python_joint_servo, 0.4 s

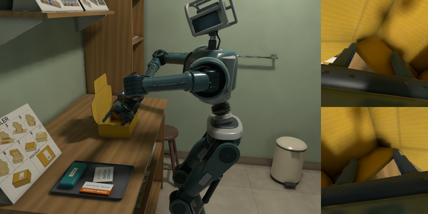R joints 88 31 -116 109 35 -69 14, 515 -118 58, 64 -5 -77, 76 -6 64, 81. L joints 88 24 -115 106 39 -73 27, 517 87 68, 63 8 -77, -73 -28 -63, 80. Torso joints 393. Base. Camera 112 1383 649, 11 -94 -34, -99 -12 2
right.servo_j([1.531, 0.534, -2.032, 1.906, 0.609, -1.197, 0.242])
right.gripper.move(0.081)
left.servo_j([1.543, 0.423, -2.002, 1.853, 0.686, -1.267, 0.473])
left.gripper.move(0.080)
torso.move(0.393)
base.move(0.000, 0.000, 0.000)

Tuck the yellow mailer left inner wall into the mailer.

right.servo_j([1.523, 0.533, -2.038, 1.875, 0.654, -1.170, 0.212])
right.gripper.move(0.080)
left.servo_j([1.513, 0.442, -1.978, 1.854, 0.657, -1.289, 0.569])
